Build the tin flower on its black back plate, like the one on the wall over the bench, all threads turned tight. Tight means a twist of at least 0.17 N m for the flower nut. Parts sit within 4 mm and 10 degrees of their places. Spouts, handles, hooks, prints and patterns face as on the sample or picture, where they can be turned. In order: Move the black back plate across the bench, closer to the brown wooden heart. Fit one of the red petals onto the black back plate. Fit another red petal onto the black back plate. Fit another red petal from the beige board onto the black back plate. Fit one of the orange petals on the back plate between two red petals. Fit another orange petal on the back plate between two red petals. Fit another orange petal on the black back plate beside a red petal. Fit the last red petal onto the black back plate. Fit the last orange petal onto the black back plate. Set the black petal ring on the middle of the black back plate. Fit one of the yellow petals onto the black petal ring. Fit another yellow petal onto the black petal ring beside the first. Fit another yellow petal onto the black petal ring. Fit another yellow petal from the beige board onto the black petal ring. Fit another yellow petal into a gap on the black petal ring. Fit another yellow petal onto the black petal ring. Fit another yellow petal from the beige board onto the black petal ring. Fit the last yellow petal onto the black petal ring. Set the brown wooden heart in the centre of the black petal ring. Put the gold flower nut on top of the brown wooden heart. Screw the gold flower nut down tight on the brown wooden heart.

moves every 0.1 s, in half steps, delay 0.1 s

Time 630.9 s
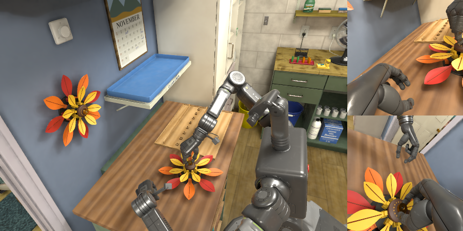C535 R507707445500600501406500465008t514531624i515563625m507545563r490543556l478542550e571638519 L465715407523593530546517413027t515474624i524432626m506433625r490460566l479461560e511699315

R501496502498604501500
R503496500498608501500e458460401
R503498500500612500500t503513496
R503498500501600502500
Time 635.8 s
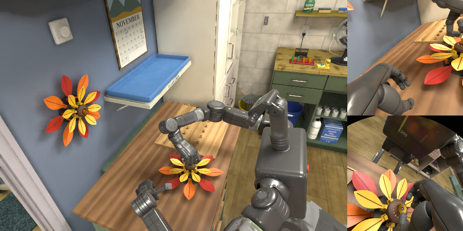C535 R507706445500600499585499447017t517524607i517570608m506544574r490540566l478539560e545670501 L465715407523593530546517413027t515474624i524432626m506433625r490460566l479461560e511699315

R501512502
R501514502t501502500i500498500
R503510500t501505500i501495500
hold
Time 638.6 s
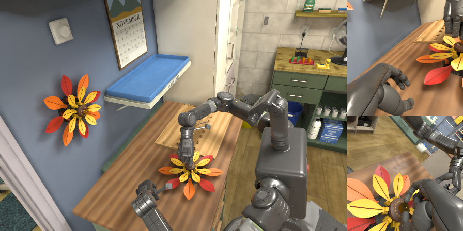C535 R506709445500600500483500401008t512530607i520562609m506545563r490543556l478542551e560670523 L465715407523593530546517413027t515474624i524432626m506433625r490460566l479461560e511699315

Rt509512493
hold
hold
hold
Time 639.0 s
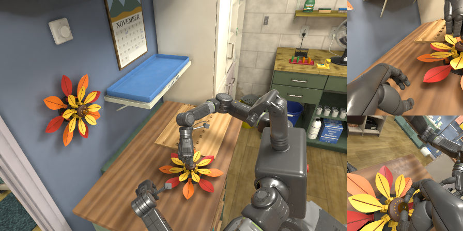C535 R506709445499600500497500400008t516530607i520562609m506545563r490543556l478542551e559672522 L465716407523593530546517413027t515474624i524432626m506433625r490460566l479461560e511699315

R504500499500494500500t504509496i500490495
R504500499500482500500t501503499i500497499e489502488
R504502499500446500500t500499500i500501500
R506502498502418499500t500498500
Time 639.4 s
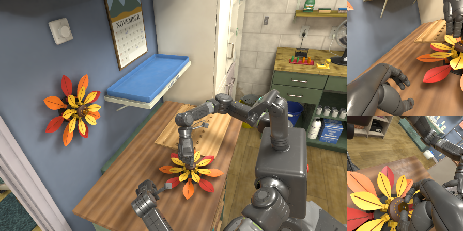C535 R506709445499600500507501400009t516530607i519562609m506545563r490543556l478542551e558672521 L465715407523593530546517413027t515474624i524432626m506433625r490460566l479461560e511699315

R506502498499436498500t499497500i500502500e462508453
R504500499499472498500t499497500i500503500
Rt498494500i499507500m500499502r500499502l500499501
Rt500495499m500499506r500499504l501498503
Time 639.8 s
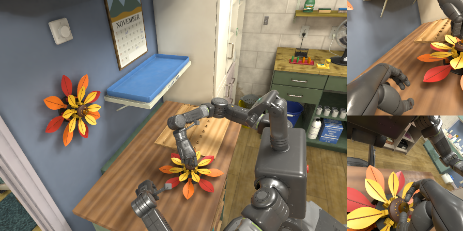C535 R507710445500600500542500409014t516526607i519565609m506545563r490543556l478542551e552673514 L465716407523593530546517413027t515474624i524432626m506433625r490460566l479461560e511700315

Rt501498499i499503499m500498507l501497504
Rt501502499i498501499m500499507r500499506l501499505
R502500503500498500500t501502500m500500505
Rt501505500i500495500m500501504r500499505l500500504
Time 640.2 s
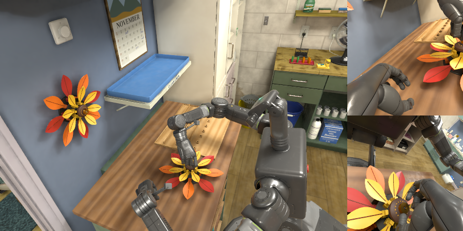C535 R507710445500600500542500409018t516523606i517570608m506543572r490541562l479539556e552673514 L465715407523593530546517413027t515474624i524432626m506433625r490460566l479461560e511699315

R502498503
Rt501504500i501495500
Ri500495500
Rt500502500i500495500
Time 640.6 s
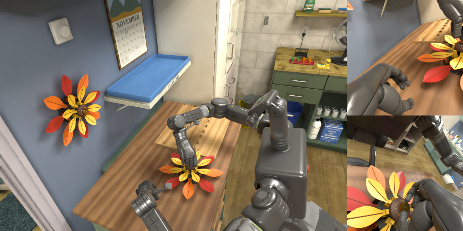C535 R507710445500600500542500409011t517528606i518564608m506544574r490540566l479539559e552673514 L465715407523593530546517413027t515474624i524432626m506433625r490460566l479461560e511699315

Rt500498500i500499500
Rt500503498i501496497m500500498r500500499l500500499
Rt501508496i502491495m500500497r500500497l501500497
Rt501511496i502489494m500500497
Rt501509496i502490495m500500497r500500497l501501497
Rt500504498i501493497m500500497r500500497
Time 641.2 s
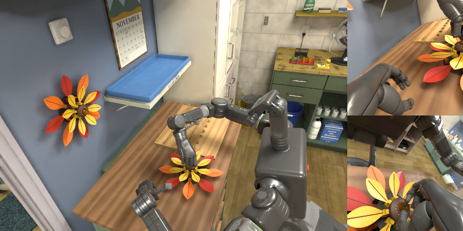C535 R507710445500600500542500409009t518529606i518563608m506544572r490540563l479539557e552673514 L465715407523593530546517413027t515474624i524432626m506433625r490460566l479461560e511699315

Rt500503498i501494497m500500497l500500498
Rt500504498i501493497m500500497r500500497l500500498
Rt500506497i501492496m500500497l500500498
Rt500507496i501490495m500500497r500501497l500501498
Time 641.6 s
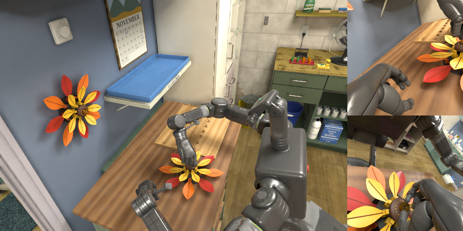C535 R507709445500600500542500409009t518529606i518563608m506544568r491540560l479540554e552673514 L465715407523593530546517413027t515474624i524432626m506433625r490460566l479461560e511700315

Rt501508496i502489495m500500497l500501498
R503502500500506500500t501510495i503488494m500500497r499501498
R503502500500514500500m500501498r499501499l500501499
R503504500500524500500i502487493
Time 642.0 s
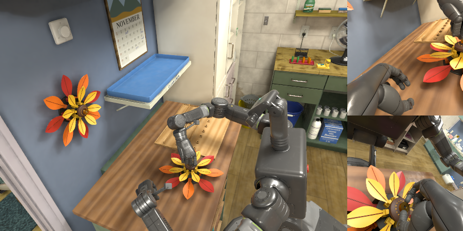C535 R507709445500600500541500409009t518529606i518563608m506544564r490541557l479541552e552673514 L465715407523593530546517413027t515474624i524432626m506433625r490460566l479461560e511699315

R504504502500532500500r500501499l500501499
R503504500500536500500
R503504500500536500500
R503502500500536500500
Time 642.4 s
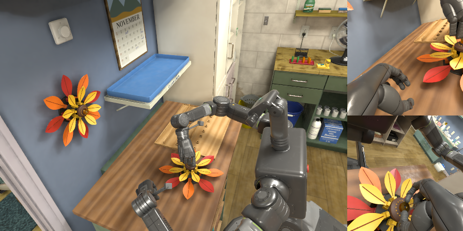C535 R507710446500600500522500402009t515530606i519563607m506545563r490542556l478542551e555673518 L465715407523593530546517413027t515474624i524432626m506433625r490460566l479461560e511699315

R504504502500538500500
R504504502498538501500
R504502502498538501500t505510495i501489495r500501500
R503502500500538500500
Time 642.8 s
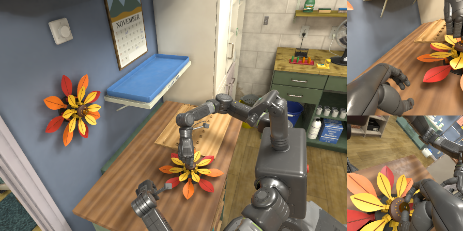C535 R507710446500600500496500400009t514530606i519563607m506545563r490542556l478542551e559672523 L465715407523593530546517413027t515474624i524432626m506433625r490460566l479461560e511700315

R501504502500540500500
R503504500500534500500
R503504500500524500500
R501504502500518500500t509510494
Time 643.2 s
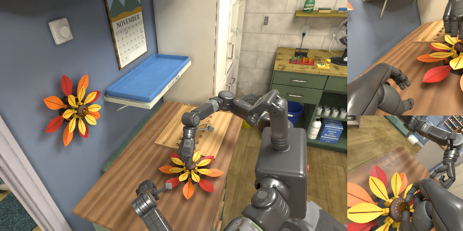C535 R507710446500600500471500404009t512530606i519563608m506545563r490543556l478542551e563670526 L465715407523593530546517413027t515474624i524432626m506433625r490460566l479461560e511700315

R501498502500496500500
hold
hold
hold
